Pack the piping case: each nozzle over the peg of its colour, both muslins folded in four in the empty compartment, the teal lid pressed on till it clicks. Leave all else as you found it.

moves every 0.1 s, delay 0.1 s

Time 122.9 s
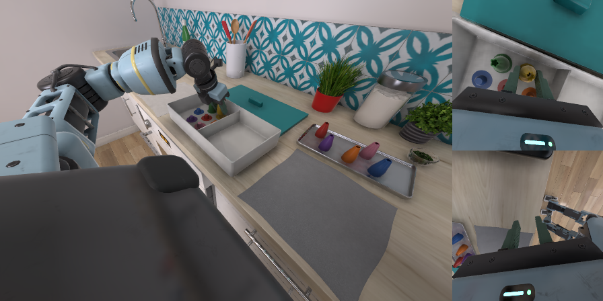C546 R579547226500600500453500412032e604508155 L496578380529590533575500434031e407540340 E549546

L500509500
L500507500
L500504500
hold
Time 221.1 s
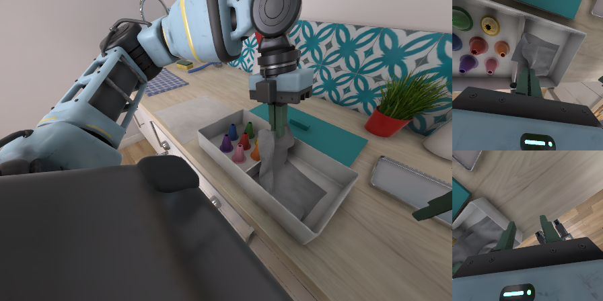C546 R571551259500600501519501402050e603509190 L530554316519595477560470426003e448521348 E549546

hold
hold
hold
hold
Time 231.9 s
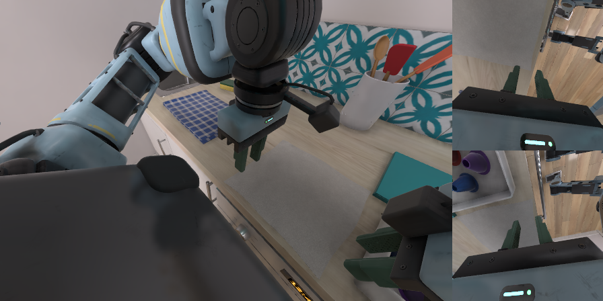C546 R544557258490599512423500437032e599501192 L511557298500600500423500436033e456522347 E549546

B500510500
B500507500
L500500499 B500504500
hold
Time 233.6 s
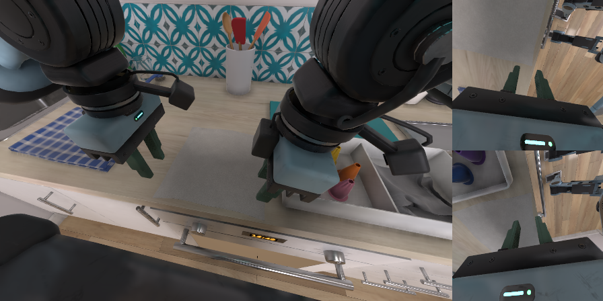C549 R511556281484599502487500401032e596500271 L461556288500600500487500401033e386521287 E506549

E386509
E415506
E450504
hold
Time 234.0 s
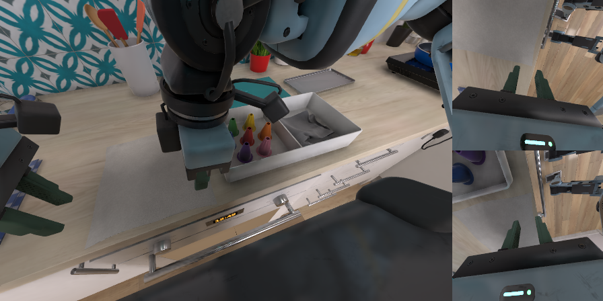C552 R486555281485599494534500406032e565499312 L438555264500600500535500406033e372520228 E479551

hold
hold
hold
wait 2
R500511499 L500511499
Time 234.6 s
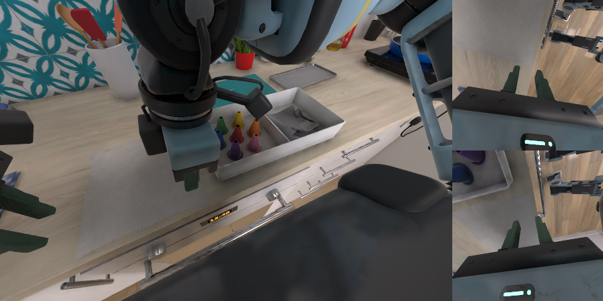C552 R483555281486599493539500408032e561499315 L436555261500600500539500408033e373520222 E476552

R500523499 L500523498
R499535499 L499535498
R499542498 L499542498
R499542499500499500500e492516507 L499541497
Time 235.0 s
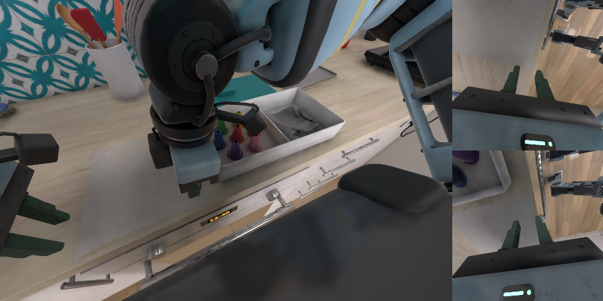C552 R483567280486599494539499408032e558505318 L436567260500600500539500408033e371528221 E476552

R500536500 L500535498
R500527499 L500527499
R500518499 L500519500
R500509500 L500509500e500500499
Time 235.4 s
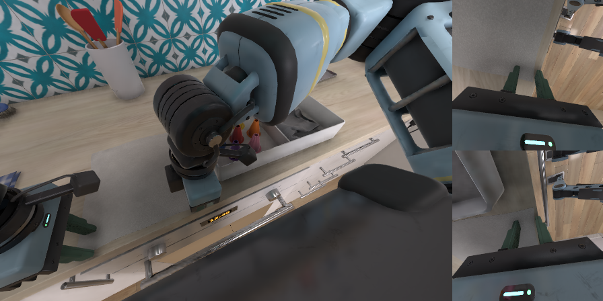C552 R483581280486599493540500408032e556510320 L436581260500600500539500408032e370534220 E476552

R501508500500500500500 Le499500499
L500506500
hold
R501508500499500499490 L500506500499500499490
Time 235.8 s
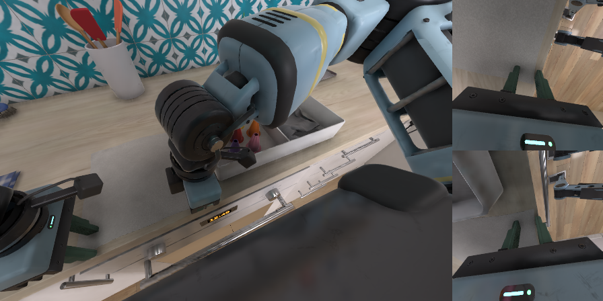C552 R482580280485599494540501408032e556510320 L436581260499600501539501408032e370533221 E476552

R501508500499500499490 L500506500499500499490
R501509500500500500490 L500507500499500500490
R500508501500500500490 L500506500499500500490
R500507501499500499490 L500505500499501499490
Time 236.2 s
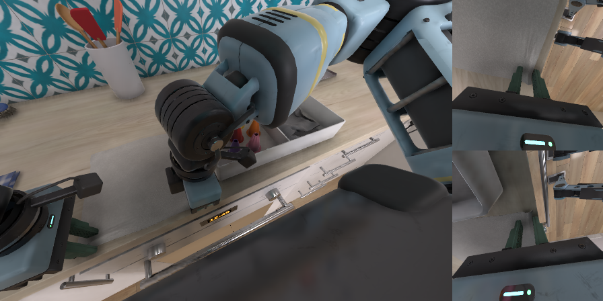C552 R482581280485599494540501408022e556510320 L436581260499600501540501408022e370533221 E476552

R500505501499500499493 L500504500499501499493
R500503501500501499494 L500502500499500500494
R501502501
R501502501500500500500
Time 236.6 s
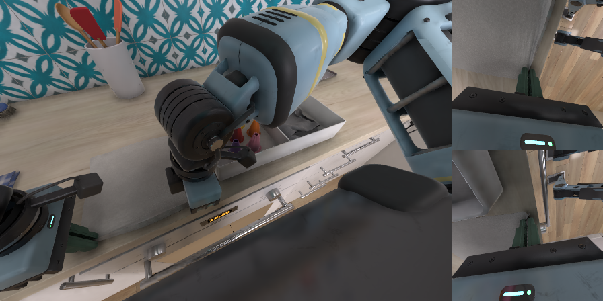C552 R483580280486599494539500408004e556509320 L436580260499600500539501408003e370533221 E476552

hold
R500502501500500500495
hold
hold
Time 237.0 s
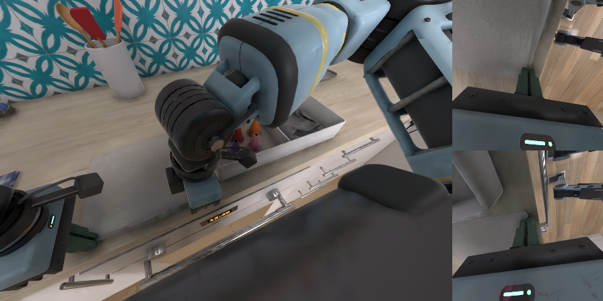C552 R483580280485599494539500408002e556510320 L436581260500600500539501408003e370533221 E476552

R499492504 L498492503
R496482509e504490497 L496480508
R491471520 L492470520500500500495
R487465529 L487465530
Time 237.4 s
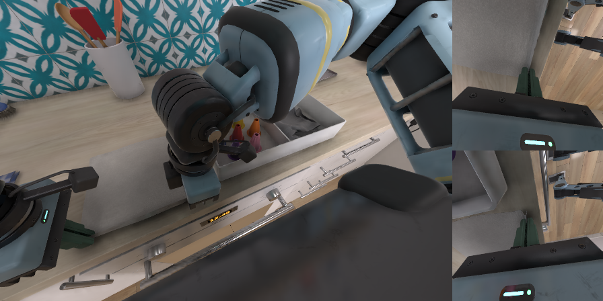C552 R482576283485599494539500408002e558507319 L435575262500600500539500408003e371530222 E476552

R485463535 L485463535
R483464539 L484465538
R481477541e493498499 L483478541e510489515
R481494542e489505501 L482493543
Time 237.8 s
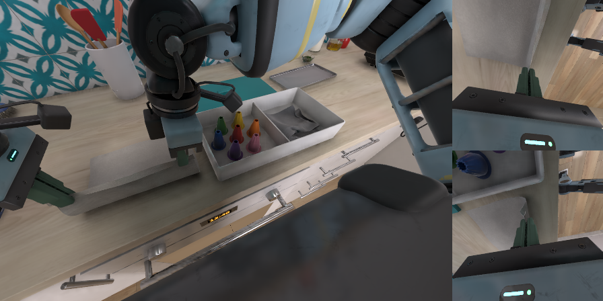C552 R476561296485599494539500408002e558505318 L429561276500600500539500408002e373525226 E476552

R482512540500500500500e487513504 L482512541
R484526536e487517505 L484526537
R485532533 L485533533
R486532531 L487534530
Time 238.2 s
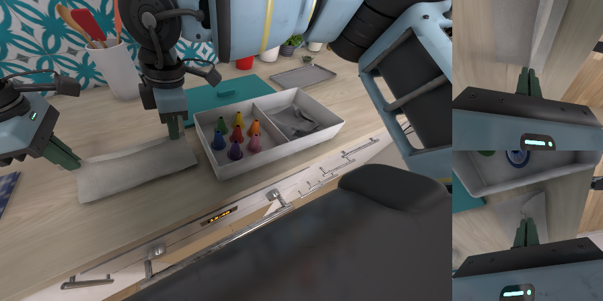C552 R468565314486599493539499408002e553510319 L421564293500600499539499408002e377527233 E476552

R488527525 L489529526
R491521519 L492522520
R496512510 L496513510
R499504503
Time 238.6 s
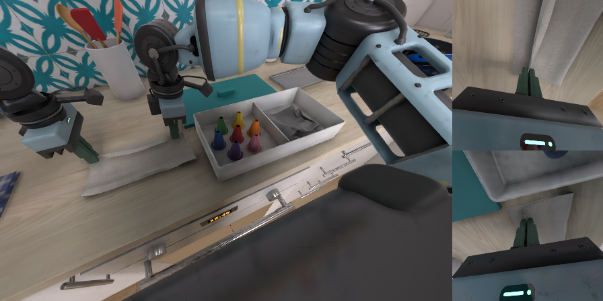C552 R463577325486599493539500408002e547518321 L417576305500600499539499408002e380533238 E476552

L500500500
L500500500
R500500500500500500522 L500500500500500500522
hold
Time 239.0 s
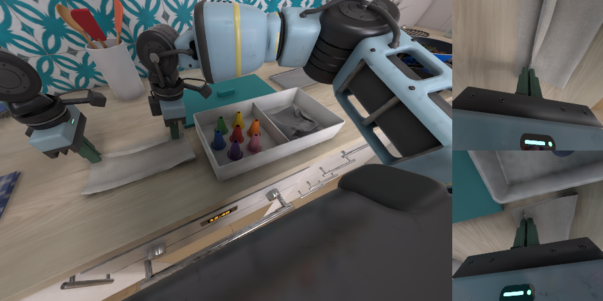C552 R463578326486599494539500408002e547519321 L416578306500600500539500408002e380533239 E476552

hold
hold
R500498500 L500499500
R500489500 L500490500
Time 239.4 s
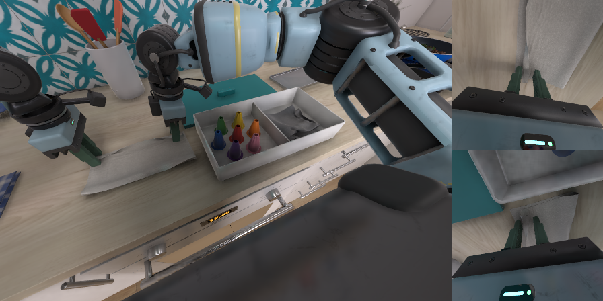C552 R463578326486599494539500408024e547519321 L416577306500600500539500408024e380533239 E476552

R500478500 L500479500
R502468497500499500500 L500466497e501481499
R503464494500496500500 L498459492
R504473493502485500500 L492461477e492476481
